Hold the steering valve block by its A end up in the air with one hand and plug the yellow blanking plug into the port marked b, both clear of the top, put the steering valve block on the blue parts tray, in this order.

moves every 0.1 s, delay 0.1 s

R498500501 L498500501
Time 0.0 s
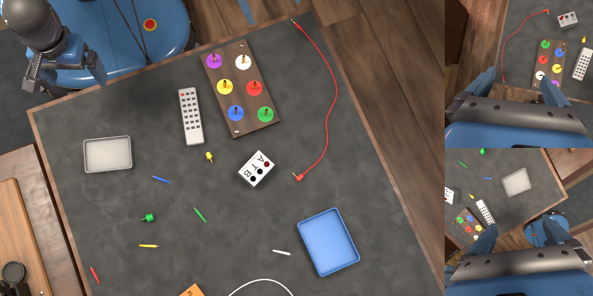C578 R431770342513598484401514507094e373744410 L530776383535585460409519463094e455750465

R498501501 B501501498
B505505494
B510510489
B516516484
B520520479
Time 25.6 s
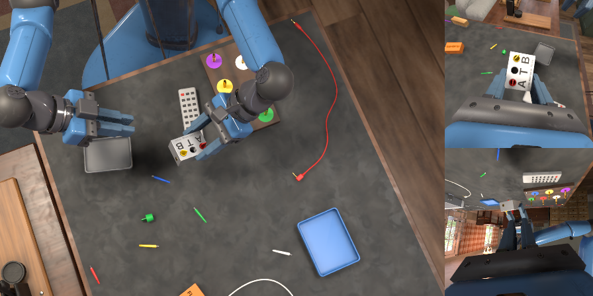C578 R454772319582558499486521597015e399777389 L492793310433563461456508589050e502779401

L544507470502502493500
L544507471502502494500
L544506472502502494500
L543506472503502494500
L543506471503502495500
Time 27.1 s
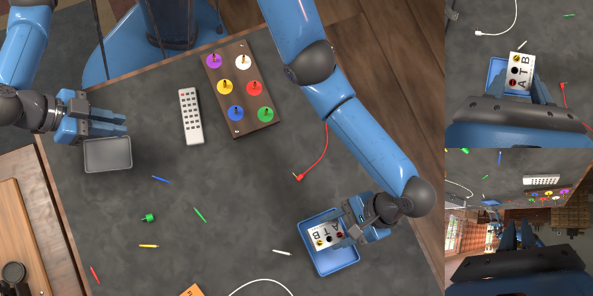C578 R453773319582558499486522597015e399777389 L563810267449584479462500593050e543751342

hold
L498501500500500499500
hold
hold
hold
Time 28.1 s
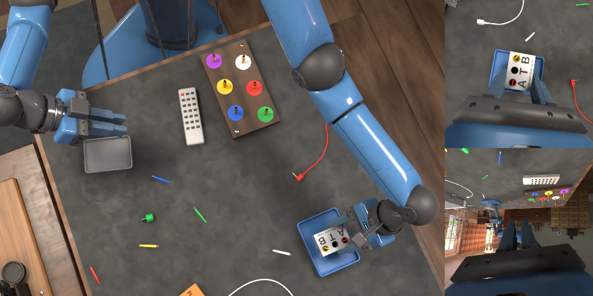C578 R453773319582558499486522597015e399777389 L564813266451585480462500592050e543751341

hold
L499501500
L499508500
L498514500
L498514500
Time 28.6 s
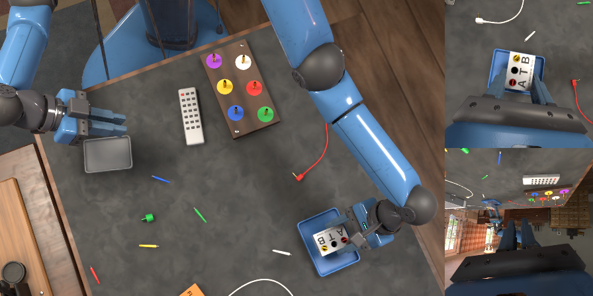C578 R453773319582558499486522597015e399777389 L564816266451585480462500592050e544750340

L498511500
L498508500
L498505500
hold
L498501501
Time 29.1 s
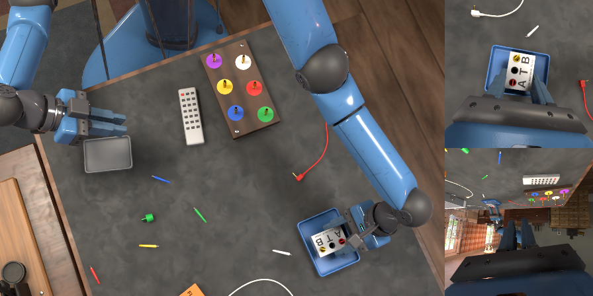C578 R453773319582558499486522597015e399777389 L564820266451585480462500592050e545748339

hold
hold
L497502501500500500511
hold
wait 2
L499494500
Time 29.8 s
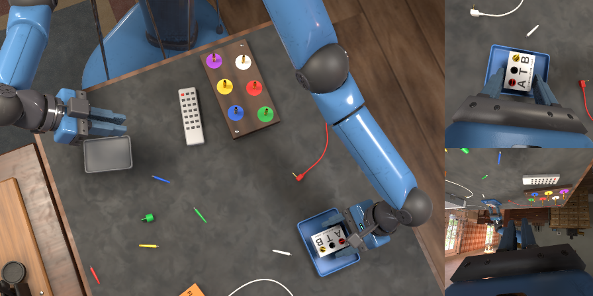C578 R453773319582558499486522597015e399777389 L564821266451585480462500592061e545748339

R498501499 L501483500
L502474502499500498500
L502468505498499495500
L501467507498498492500
L502468508498497489500
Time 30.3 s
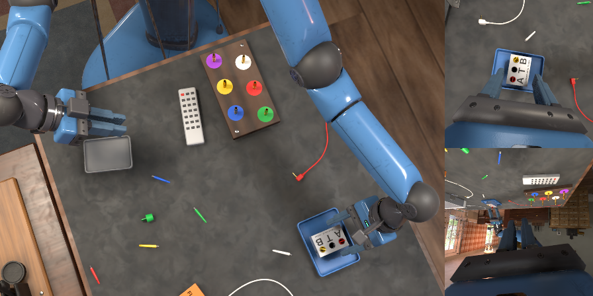C578 R453773319582558499486522597015e399777389 L566808267456587477461504592061e540755345

L502469509497496487500
L501471510497494487500
L500476508498494490500
L500488504500497494500
L499498500501499498500
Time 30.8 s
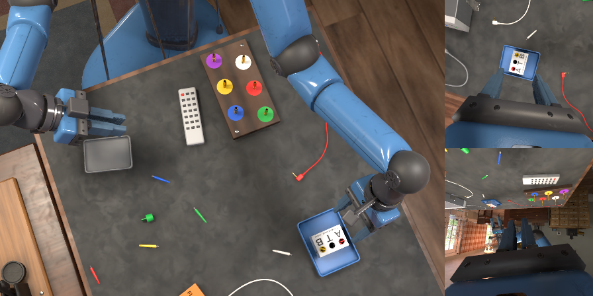C578 R453772319582558499486522597015e399777389 L567792272477592469455518587061e534763351

hold
hold
hold
hold
L499501499
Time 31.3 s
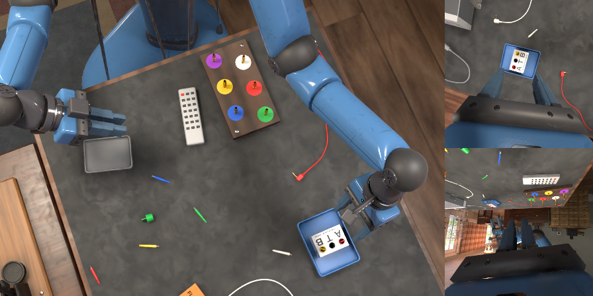C578 R453773319582558499486522597015e399777389 L567792272478593470455517587061e534763351

hold
hold
hold
L499501499
hold
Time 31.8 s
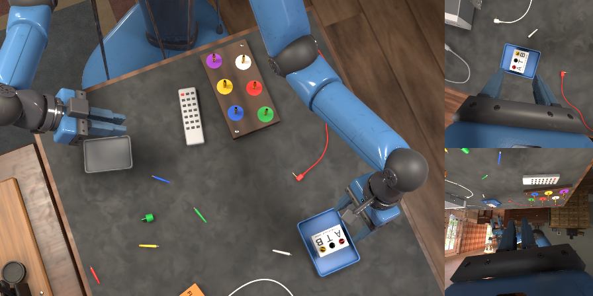C578 R453773319582558499486522597015e399777389 L567793272478593470455517587061e534762351

hold
hold
hold
hold
hold
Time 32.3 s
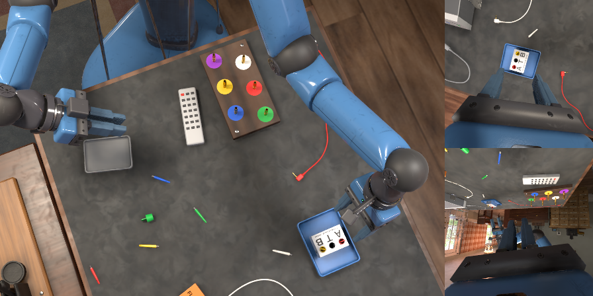C578 R453773319582558499486522597015e399777389 L567792272478593470455517587061e534762351

done
